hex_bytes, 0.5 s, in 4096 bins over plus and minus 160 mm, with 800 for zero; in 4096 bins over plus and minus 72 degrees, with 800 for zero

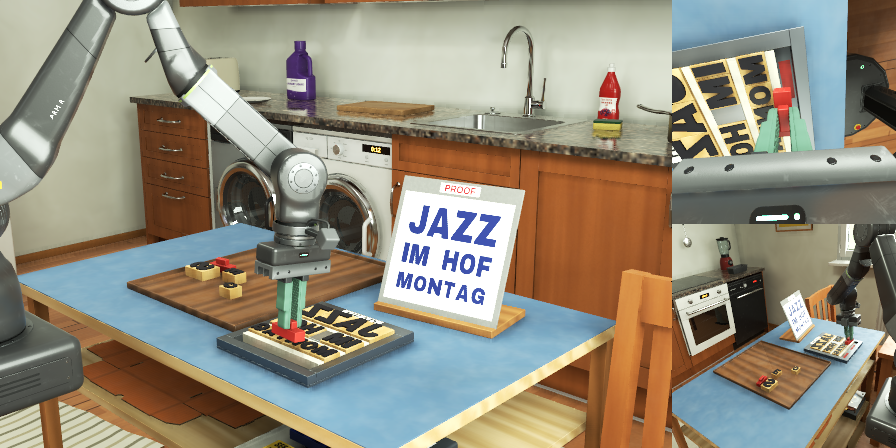R -78 456 1195, -9 99 -7, -76 -11 -64, 11. Base. Camera 530, 0 25 97, 100 1 0

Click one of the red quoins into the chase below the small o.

91389C83D7E3807786ED0800800800
